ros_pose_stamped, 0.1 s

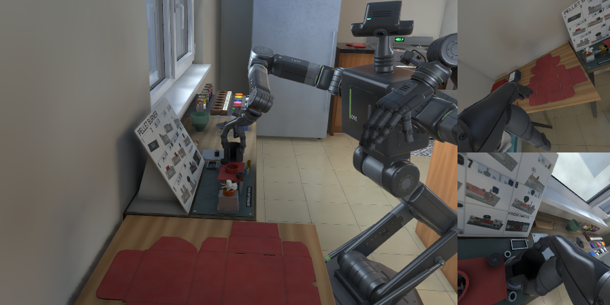R 489 -202 101, 0 0 -100, 50 -87 0, 65, tips 15 7 125, 24 87 126, 6 87 125, -10 43 56, -22 41 51. L 328 429 333, 0 0 -100, -100 0 0, 96, tips 15 12 123, 21 -106 124, 4 -106 125, -13 -107 122, -28 -104 102. Base. Camera 922 1155 630, -27 -89 -36, -96 28 2
right_pose: {position: {x: 0.4892, y: -0.2015, z: 0.1007}, orientation: {x: -0.966, y: -0.260, z: -0.001, w: 0.002}}
right_gripper: {position: 0.0648}
right_thumb: {thumb_x: 0.0150, thumb_y: 0.0070, thumb_z: 0.1247}
right_index: {index_x: 0.0242, index_y: 0.0871, index_z: 0.1256}
right_middle: {middle_x: 0.0063, middle_y: 0.0866, middle_z: 0.1251}
right_ring: {ring_x: -0.0100, ring_y: 0.0428, ring_z: 0.0560}
right_little: {little_x: -0.0217, little_y: 0.0415, little_z: 0.0511}
left_pose: {position: {x: 0.3284, y: 0.4286, z: 0.3332}, orientation: {x: 0.707, y: -0.707, z: 0.000, w: 0.002}}
left_gripper: {position: 0.0960}
left_thumb: {thumb_x: 0.0150, thumb_y: 0.0120, thumb_z: 0.1231}
left_index: {index_x: 0.0211, index_y: -0.1056, index_z: 0.1242}
left_middle: {middle_x: 0.0040, middle_y: -0.1062, middle_z: 0.1253}
left_ring: {ring_x: -0.0126, ring_y: -0.1069, ring_z: 0.1215}
left_little: {little_x: -0.0282, little_y: -0.1044, little_z: 0.1022}
base: {forward: 0.0000, left: 0.0000, turn_left: 0.000}

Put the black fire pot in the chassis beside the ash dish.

right_pose: {position: {x: 0.4883, y: -0.2019, z: 0.1014}, orientation: {x: -0.966, y: -0.260, z: -0.001, w: 0.002}}
right_gripper: {position: 0.0500}
right_thumb: {thumb_x: 0.0169, thumb_y: 0.0397, thumb_z: 0.1196}
right_index: {index_x: 0.0228, index_y: 0.0703, index_z: 0.1245}
right_middle: {middle_x: 0.0060, middle_y: 0.0698, middle_z: 0.1222}
right_ring: {ring_x: -0.0101, ring_y: 0.0431, ring_z: 0.0558}
right_little: {little_x: -0.0212, little_y: 0.0410, little_z: 0.0514}
left_pose: {position: {x: 0.3283, y: 0.4286, z: 0.3332}, orientation: {x: 0.707, y: -0.707, z: 0.000, w: 0.002}}
